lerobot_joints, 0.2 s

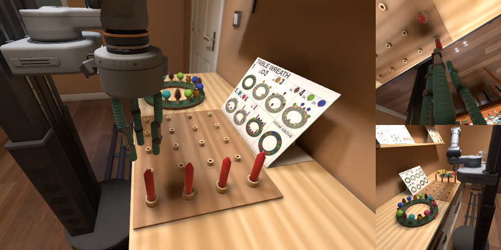R joints -19 98 48 86 -15 55 -104, 287 -369 200, -1 1 -100, 19 -98 -1, 40. Torso joints 885. Base. Camera 309 -669 457, 20 80 -56, 97 -23 3
{"j1.pos": -18.9, "j2.pos": 98.0, "j3.pos": 47.7, "j4.pos": 85.8, "j5.pos": -15.1, "j6.pos": 54.8, "j7.pos": -104.3, "grip.pos": 31, "t1.pos": 885.4, "forward.pos": 0.0, "left.pos": 0.0, "turn_left.pos": 0.0}

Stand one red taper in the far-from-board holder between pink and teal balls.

{"j1.pos": -17.5, "j2.pos": 97.3, "j3.pos": 52.8, "j4.pos": 83.5, "j5.pos": -13.4, "j6.pos": 50.6, "j7.pos": -101.7, "grip.pos": 31, "t1.pos": 885.5, "forward.pos": 0.0, "left.pos": 0.1, "turn_left.pos": 0.0}
